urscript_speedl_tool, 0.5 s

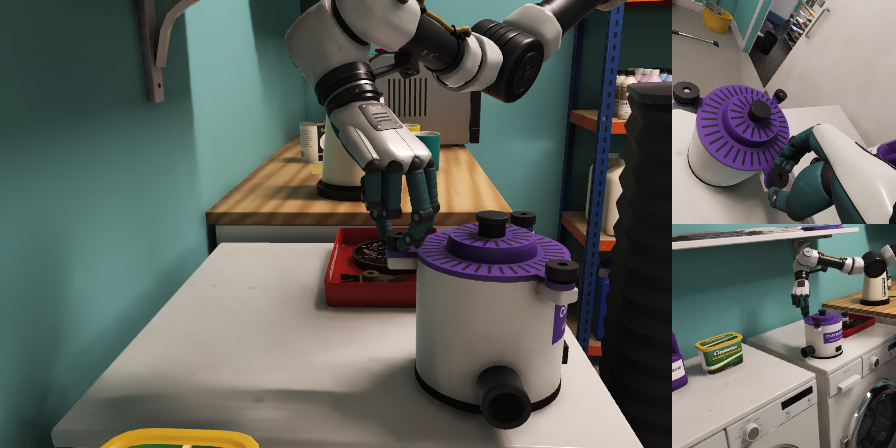R 61 185 591, 0 100 0, 57 0 -83, 24, tips 15 25 124, 24 65 126, 7 64 126, -10 40 66, -21 39 60. Base. Camera 354, -1 28 96, 100 3 0

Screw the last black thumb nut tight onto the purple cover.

speedl(in_tool([0.000, -0.002, 0.001, -0.01, 0.00, 0.08]), a=5)
rq_move(239)
set_thumb([0.002, 0.026, -0.005])
set_index([-0.001, -0.011, -0.003])
set_middle([-0.002, -0.010, -0.005])
set_ring([0.000, 0.000, -0.004])
set_little([0.001, 0.000, -0.005])
set_base([0.000, 0.000, 0.000])
